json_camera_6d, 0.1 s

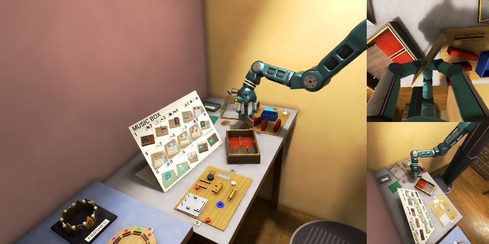R 322 -30 1292, 11 87 48, 91 -28 30, 0, tips 0 -12 153, 6 3 152, -6 3 151. Base. Camera 734, -10 -87 -48
{"arm": {"position": [0.322, -0.030, 1.292], "rotation": [-0.391, -0.404, 0.827, 0.914, -0.278, 0.297], "gripper": 0.000, "thumb": [0.000, -0.012, 0.153], "index": [0.006, 0.003, 0.152], "middle": [-0.006, 0.003, 0.151]}, "base": [0.000, 0.000, 0.000]}

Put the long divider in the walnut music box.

{"arm": {"position": [0.308, -0.012, 1.263], "rotation": [-0.647, -0.294, 0.703, 0.755, -0.376, 0.537], "gripper": 0.015, "thumb": [0.001, 0.012, 0.138], "index": [-0.013, -0.014, 0.135], "middle": [0.013, -0.011, 0.136]}, "base": [0.000, 0.000, 0.000]}
